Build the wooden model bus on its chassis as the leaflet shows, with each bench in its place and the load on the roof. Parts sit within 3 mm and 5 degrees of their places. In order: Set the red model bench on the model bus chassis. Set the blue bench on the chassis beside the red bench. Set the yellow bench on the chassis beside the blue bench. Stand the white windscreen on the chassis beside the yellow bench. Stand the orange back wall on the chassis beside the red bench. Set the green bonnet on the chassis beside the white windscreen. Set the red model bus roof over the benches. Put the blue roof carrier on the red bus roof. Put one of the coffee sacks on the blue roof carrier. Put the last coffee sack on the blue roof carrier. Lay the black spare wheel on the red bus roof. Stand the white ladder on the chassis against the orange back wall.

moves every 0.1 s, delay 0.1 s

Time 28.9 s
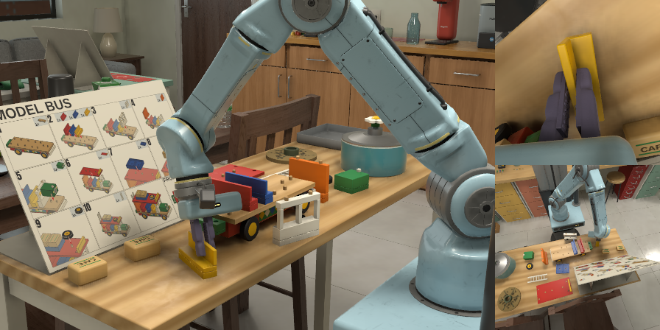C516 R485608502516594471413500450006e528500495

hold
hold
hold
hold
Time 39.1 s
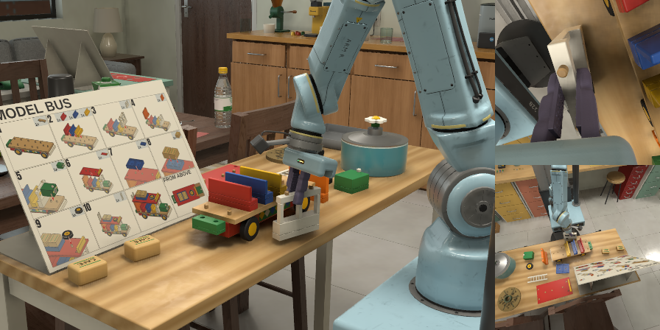C516 R523593536480597484438500578012e567480504

R516476516500475500500
R517480519500471500500
R515484521500469500500
R512487522500469499500
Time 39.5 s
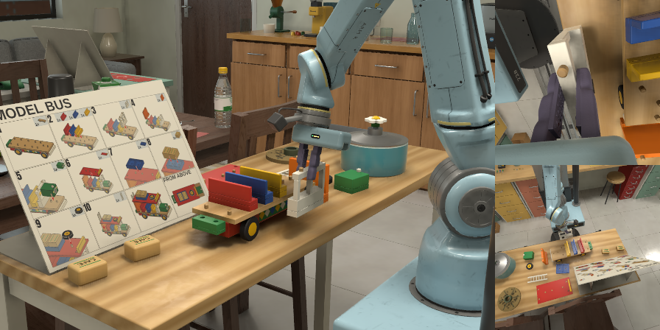C516 R529584542485596478416499555012e573478505

R507489521501469499500
R504491521501469500500
R500493521500469500500
R496494521500469499500
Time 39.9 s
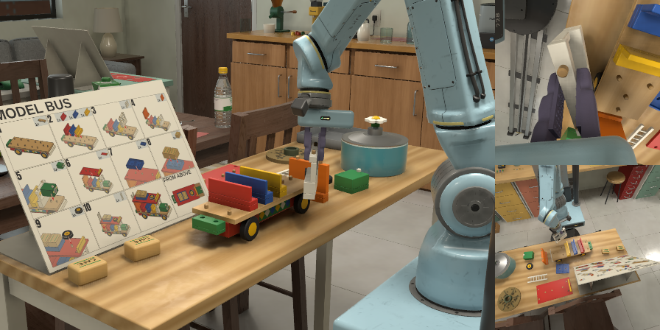C516 R533578552498597474400499505012e567480510

R492495519500469499500
R490495518500470500500e479508507
R485497518500469500500e478509507
R482499516501469500500
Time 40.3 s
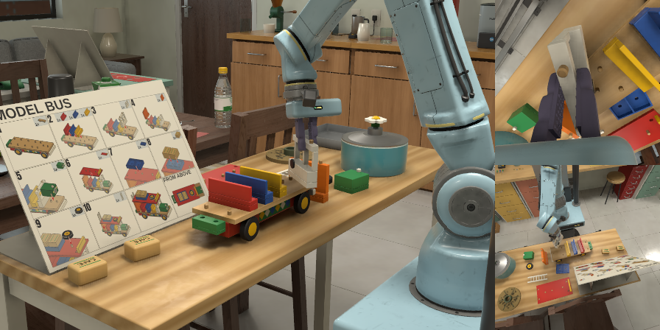C516 R529576561511596476409500459012e558484514

R480501515501471500500
R480503513500473500500
R484505509500480500500
R490506504500488500500
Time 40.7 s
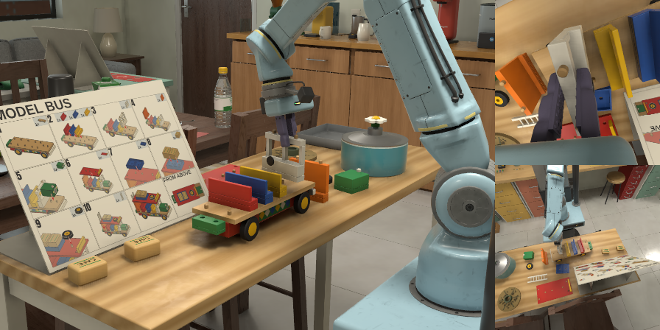C516 R521577566519597482431500428012e552487517

R495504502501494500500
R498501501
hold
hold
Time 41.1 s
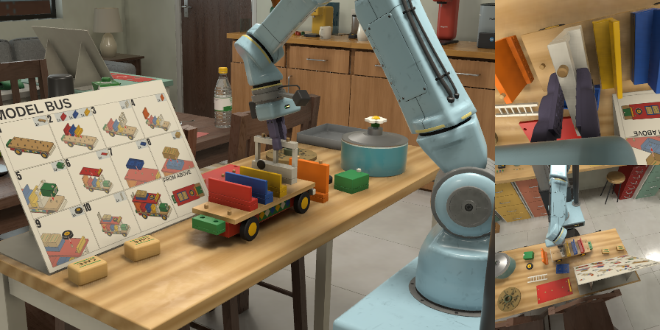C516 R518578568521597485440500420012e549488518

hold
R500502500500501500500
R500505500
R500506500
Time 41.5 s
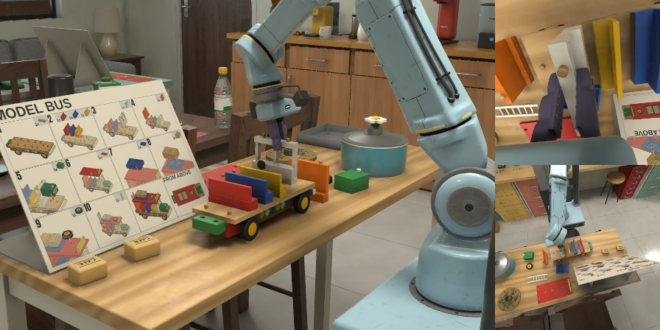C516 R518579568521597485439500420012e549488518

R500505500
R500505500
R500506500
R500506500
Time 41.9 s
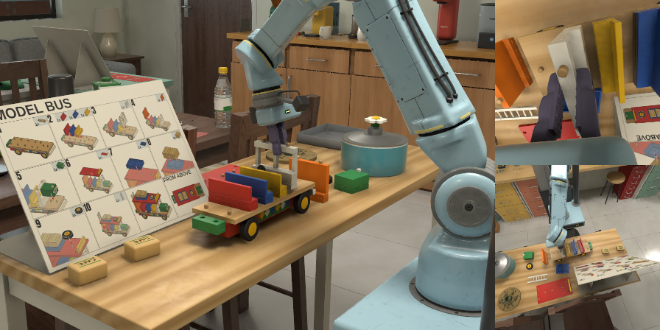C516 R518582568521597485439500420012e548489518

R500506500
R500505500
R500500500
hold
hold
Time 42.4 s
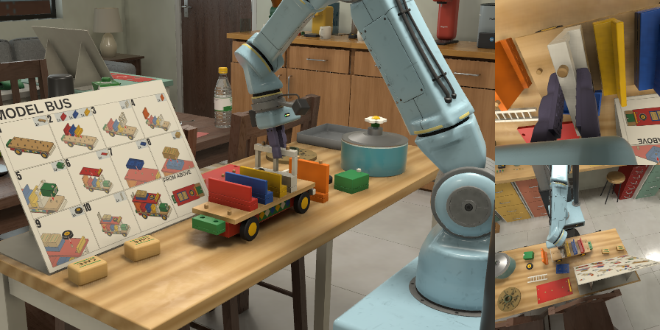C516 R518583568521597485439500421012e547490519

hold
hold
hold
R500500500500500500510
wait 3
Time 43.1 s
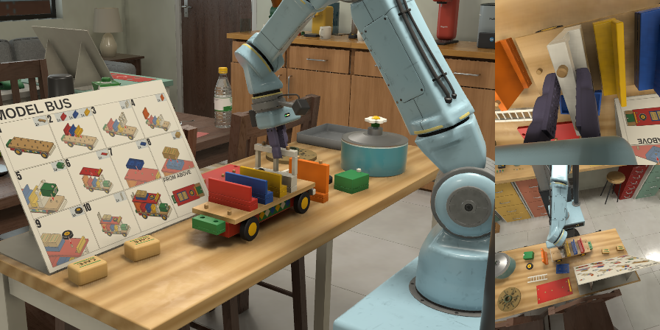C516 R518583568521597485439500420023e547489519

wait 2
R499499499
R499497498
R499488498
R500480499500501500500
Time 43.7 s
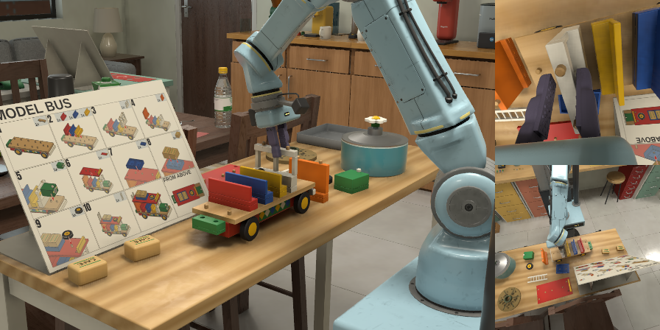C516 R518581567521597485439500420023e549489518

R500479501501504500500
R501484503502507500529
R502490505504515500500
R503495506507523500500
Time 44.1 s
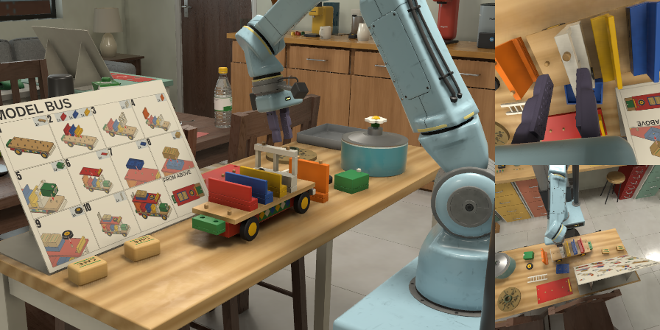C516 R518574568519597485433502426030e551487517

R504498508508528501500
R504498510508530502500
R505499511508531502500
R505500510507531502500
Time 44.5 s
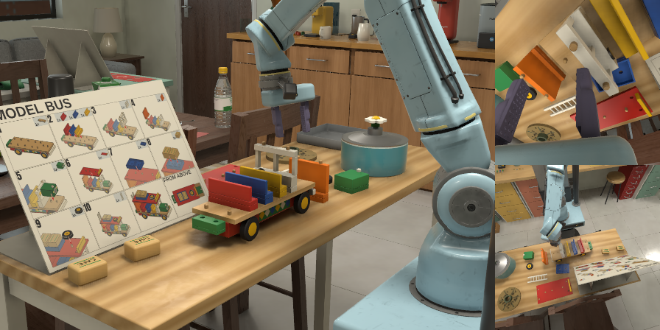C516 R520573572513599490408508461052e553486515

R506501511506531502500
R506501512506531503500e497501496
R506502513506531503500
R506502512505531504500
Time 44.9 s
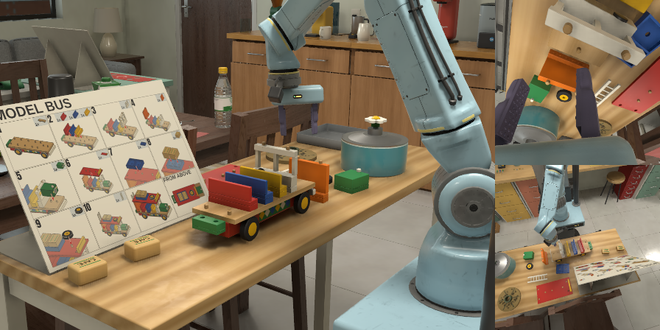C516 R523573577505600496401505514052e552486513

R507502513504531504500
R507502513504531505500
R506503513504531505500
R506503512503531505500
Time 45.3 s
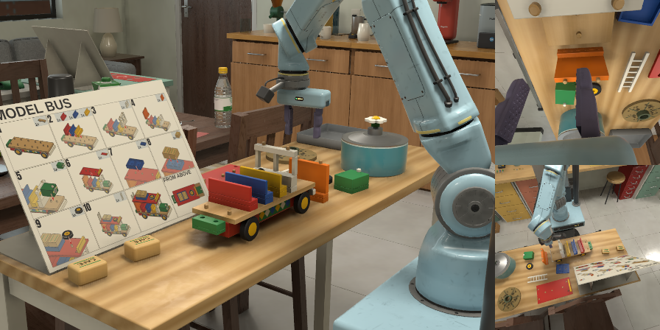C516 R525574582498600501415498553052e552486513

R506504513502530506500
R507504513502530507500
R508505514501531507500e490505501
R507505514500531507500
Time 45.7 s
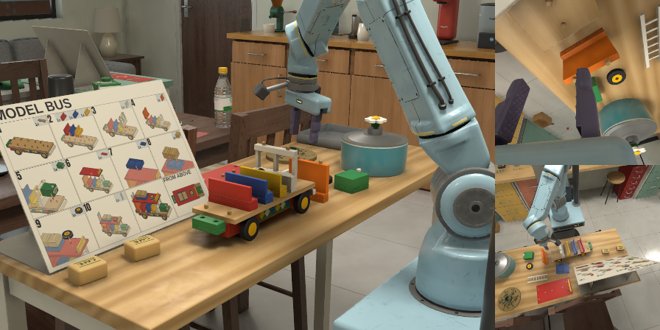C516 R528576588491599507449489585052e549488513

R506505514500530507500
R508505514500530508500
R508507514499530509500
R508508514498531509500
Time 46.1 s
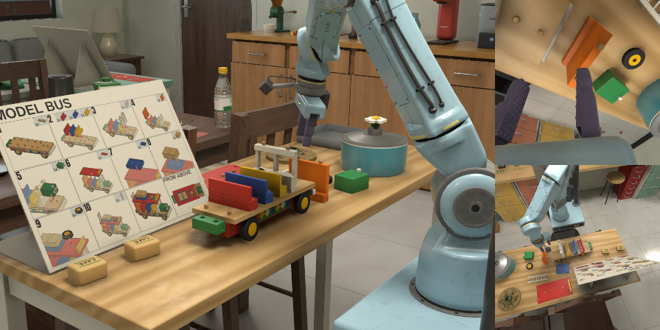C516 R531578594484598512494487599052e544490515

R508508514498530509500
R508509515498529510500
R509511516497529510500
R508512514497526509500
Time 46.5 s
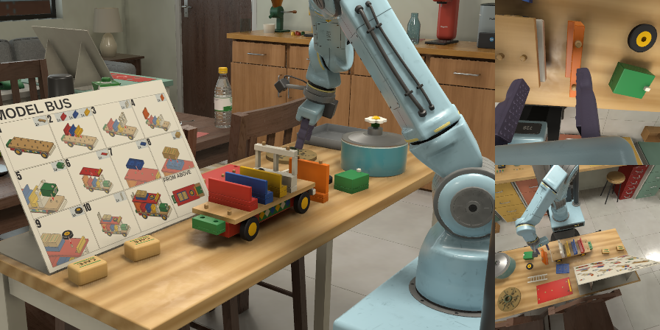C516 R535583602476595518545494589052e539495521

R506512512498518507500
R506511510499511504500
R503507506
hold
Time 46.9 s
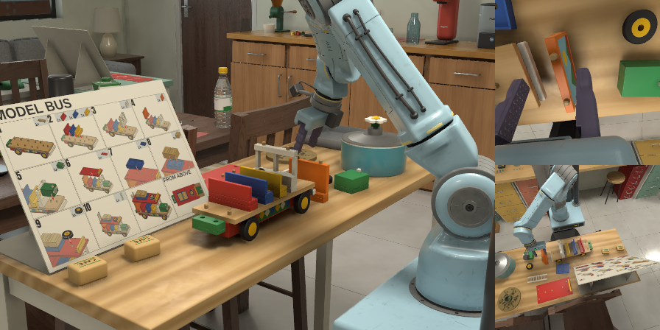C516 R537587606473594521561500579052e537498525

hold
R497503495500500501492
R494508491500500501478
R494515491
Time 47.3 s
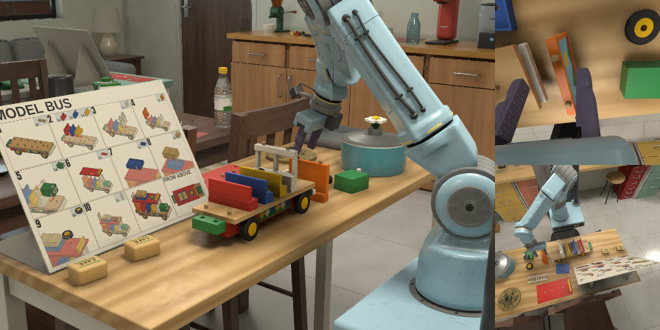C516 R536588605472594521561501579052e536498526

R495521495500499500472
R497521497
R499516499500500500465e491509506
R499509498
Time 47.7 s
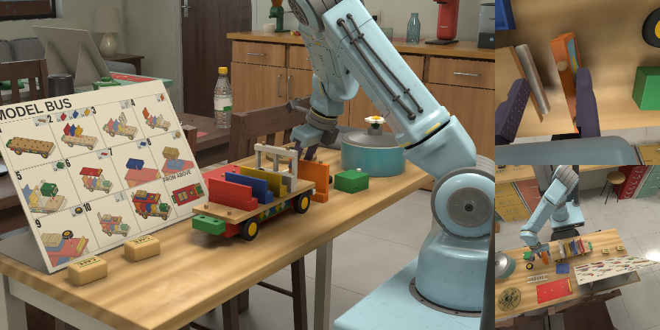C516 R535596602472594520561501579045e534501527

R499503498
R499500498
hold
hold
